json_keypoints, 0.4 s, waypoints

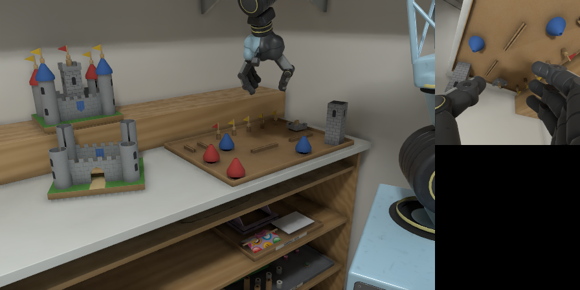R 542 -327 247, 5 -44 -90, 100 9 1, 66, tips 0 -45 176, 30 43 178, 0 43 178, -30 43 178. Camera 115 728 455, 47 -81 -34, -87 -50 -2
{"arm": {"points": [535.7, -274.8, 354.7, 499.2, -331.2, 246.5, 584.5, -323.5, 247.5], "thumb": [0.0, -45.4, 176.0], "index": [30.3, 43.5, 177.9], "middle": [0.0, 43.5, 178.3], "ring": [-30.3, 43.5, 178.2]}}

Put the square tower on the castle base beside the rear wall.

{"arm": {"points": [455.9, -383.6, 355.6, 412.0, -442.6, 251.4, 497.9, -446.9, 253.2], "index": [30.3, 43.8, 178.0], "middle": [0.0, 43.8, 178.3], "ring": [-30.3, 43.8, 178.2]}}
